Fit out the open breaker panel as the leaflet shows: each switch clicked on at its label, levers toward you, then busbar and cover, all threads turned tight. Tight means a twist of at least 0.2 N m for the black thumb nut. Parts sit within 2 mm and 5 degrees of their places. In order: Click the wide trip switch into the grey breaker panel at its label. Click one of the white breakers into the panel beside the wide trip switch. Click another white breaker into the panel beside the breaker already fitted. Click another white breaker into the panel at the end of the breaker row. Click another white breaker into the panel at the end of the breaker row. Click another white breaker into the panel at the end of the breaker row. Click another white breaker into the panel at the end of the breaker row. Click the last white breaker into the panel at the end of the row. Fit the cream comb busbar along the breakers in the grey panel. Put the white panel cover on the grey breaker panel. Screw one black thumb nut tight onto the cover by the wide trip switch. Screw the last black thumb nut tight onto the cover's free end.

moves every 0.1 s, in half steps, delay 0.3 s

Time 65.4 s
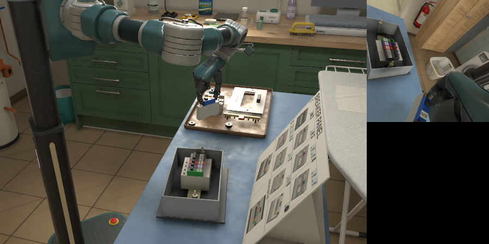C529 R519633518501600501413501451026t514518625i515572625m507545563r490543556l478542551e499571471

R472498374500548500500e405494434
R472500374500540500500
R474500375500532500500
R478500377498522499500
R479502384498516499500
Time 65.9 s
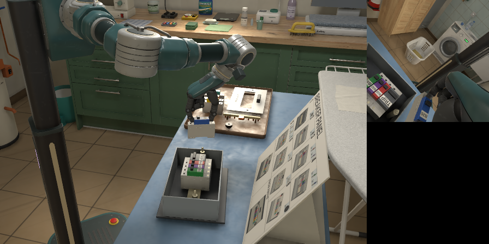C529 R512634485500600500400500497026t514518625i515572625m507545563r490543556l478542551e474569449

R482506402498510499500
R487510426499506502500
R493512457
R497512481498500499500
R497506497e499508497
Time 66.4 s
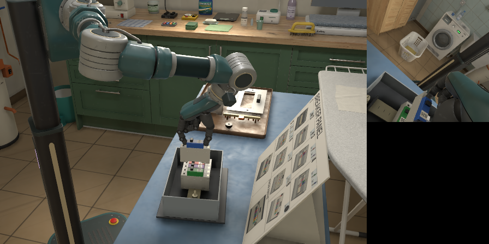C529 R507635456501600500401500514026t514518625i515572625m507545563r490543556l478542551e457567441

hold
hold
hold
hold
hold
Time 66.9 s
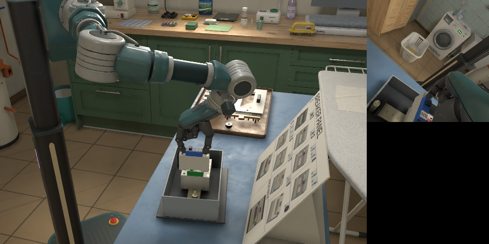C529 R506637452500600500401500514026t514518625i515572625m507545563r490543556l478542551e455568440

R500498504
hold
hold
hold
R497506501498502499500
R497516501496502498500
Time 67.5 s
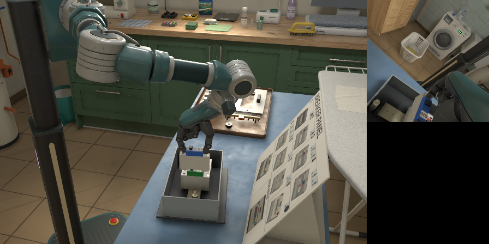C529 R507637452500600500401500514026t514518625i515572625m507545563r490543556l478542551e456568440

R497530501
R499542502498502499500
R498548504
R498548504
R498544505
